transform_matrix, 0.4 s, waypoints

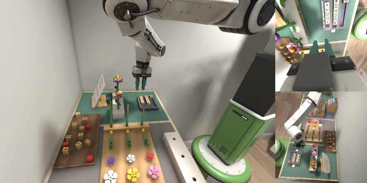R 526 -275 171, 0 -1 -100, -99 14 0, 25. Base. Camera 798 305 508, -35 -79 -49, -93 36 8
matrix: -0.141 -0.990 0.001 0.526 -0.990 0.141 -0.007 -0.275 0.007 -0.002 -1.000 0.171; gripper: 0.025
base: 0.000 0.000 0.000

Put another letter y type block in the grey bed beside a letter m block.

matrix: 0.211 -0.977 0.005 0.660 -0.977 -0.211 -0.030 -0.272 0.030 0.001 -1.000 0.209
